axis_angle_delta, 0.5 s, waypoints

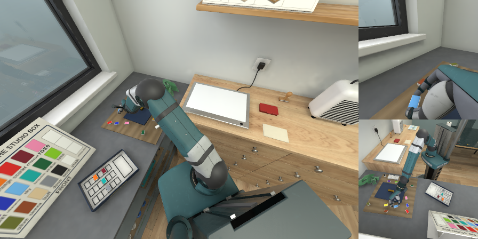R 693 337 48, 20 66 -73, 96 -30 0, 15, tips 14 25 124, 15 66 126, 6 45 66. Base. Camera 8 146 710, 54 -22 -81, -37 -93 0

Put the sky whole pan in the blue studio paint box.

position: -9.9 3.3 1.3; rotation: 0.14 0.01 0.99 6.1; gripper: 0.0; thumb: 0.0 0.6 -0.1; index: 0.1 -0.6 -0.1; middle: 0.0 0.0 0.0
base: 0.0 0.0 0.0
